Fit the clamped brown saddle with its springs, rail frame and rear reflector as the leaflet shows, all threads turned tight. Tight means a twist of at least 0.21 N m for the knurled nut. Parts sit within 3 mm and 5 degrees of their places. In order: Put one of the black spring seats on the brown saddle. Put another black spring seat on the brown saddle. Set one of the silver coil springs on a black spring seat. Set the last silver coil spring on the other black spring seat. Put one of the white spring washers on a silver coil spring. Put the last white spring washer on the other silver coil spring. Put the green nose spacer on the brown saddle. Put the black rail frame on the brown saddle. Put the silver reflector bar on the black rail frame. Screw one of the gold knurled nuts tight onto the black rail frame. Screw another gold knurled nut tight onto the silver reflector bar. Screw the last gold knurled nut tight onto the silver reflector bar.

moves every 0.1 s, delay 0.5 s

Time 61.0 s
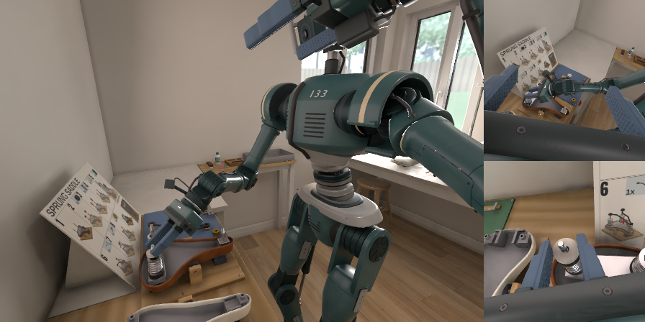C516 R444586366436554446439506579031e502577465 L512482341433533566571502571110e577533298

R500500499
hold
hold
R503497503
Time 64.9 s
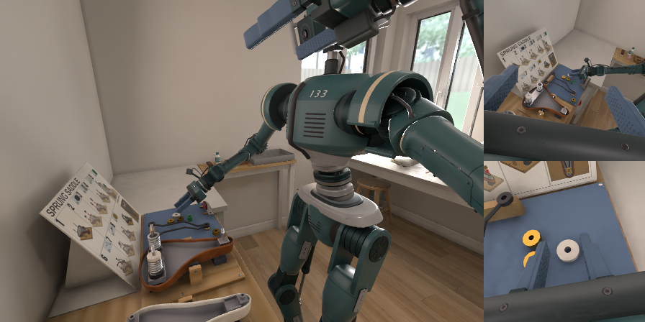C516 R430611462425557466459500591039e520560534 L512482341433533566571502571110e577533298

hold
hold
hold
hold
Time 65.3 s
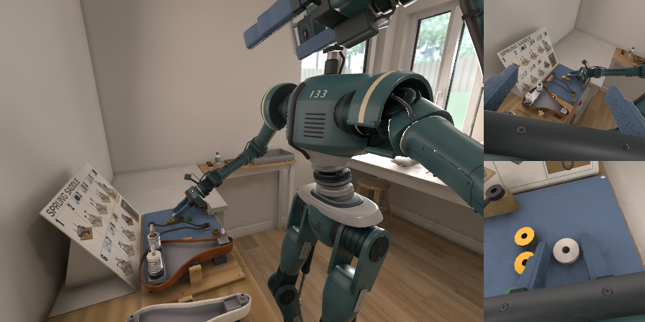C516 R428615461425557466459500591039e520563532 L512482341433533566571502571110e577533298

hold
R500495498
R501489495
R502481487
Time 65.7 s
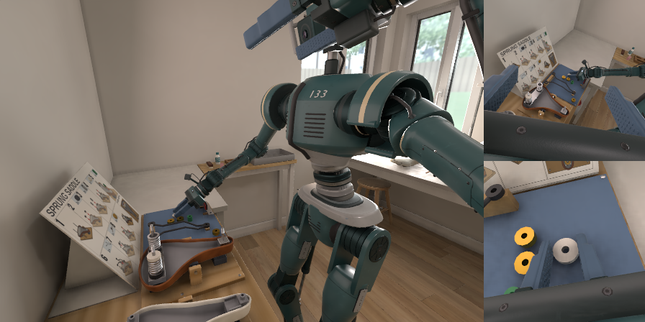C516 R428615461425557466459500591031e520563532 L512482341433533566571502571110e577533298

R503476477500499500500
R505472465500497499500
R506471457500497499500e486510484
R507472452500497500500e486516476
R508473450500496500500e485518471
R508474450500496500500
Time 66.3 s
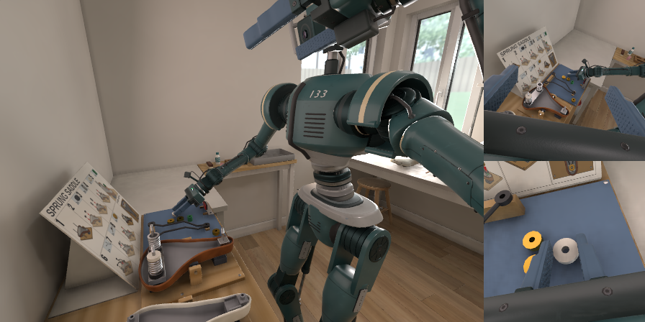C516 R428611459425557466459500591031e519562532 L512482341433533566571502571110e577533298

R508476449499496500500
R508477448499497500500
R508478448500497500500e483514456
R508478449500496500500e484512454
